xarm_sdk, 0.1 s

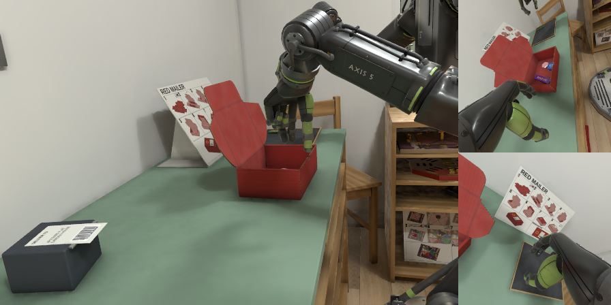R 444 -237 1020, 0 0 -100, 97 -24 0, 43, tips 15 18 124, 23 76 125, 6 76 125, -10 40 66, -21 39 60. L 379 296 953, -1 -1 -100, -50 87 0, 77, tips 14 -1 124, 24 -93 126, 7 -93 125, -10 -41 66, -21 -39 60. Base. Camera 293 1042 1132, 28 -93 -25, -96 -27 -10
right.set_servo_cartesian([444.3, -236.8, 1020.2, 179.8, 0.1, 76.0])
right.set_gripper_position(381)
right.move_thumb(14.7, 17.8, 124.2)
right.move_index(23.2, 75.9, 125.3)
right.move_middle(6.0, 75.9, 124.9)
right.move_ring(-9.7, 40.1, 66.0)
right.move_little(-21.3, 39.2, 59.9)
left.set_servo_cartesian([378.6, 295.9, 953.0, 179.8, -0.9, -149.9])
left.set_gripper_position(684)
left.move_thumb(14.5, -0.6, 124.4)
left.move_index(23.7, -92.8, 125.8)
left.move_middle(6.6, -93.0, 125.1)
left.move_ring(-9.6, -40.7, 65.9)
left.move_little(-21.2, -39.2, 59.6)
base.move(0.0, 0.0, 0.0)

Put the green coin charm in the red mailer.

right.set_servo_cartesian([449.5, -276.2, 1035.3, 179.8, 0.6, 67.0])
right.set_gripper_position(383)
right.move_thumb(14.6, 17.6, 124.1)
right.move_little(-21.1, 39.2, 60.0)
left.set_servo_cartesian([378.6, 296.2, 953.1, 179.8, -0.8, -149.9])
left.set_gripper_position(682)
left.move_thumb(15.1, 0.2, 124.5)
left.move_index(24.0, -93.1, 125.6)
left.move_ring(-9.6, -40.7, 65.2)
left.move_little(-20.9, -39.2, 59.7)
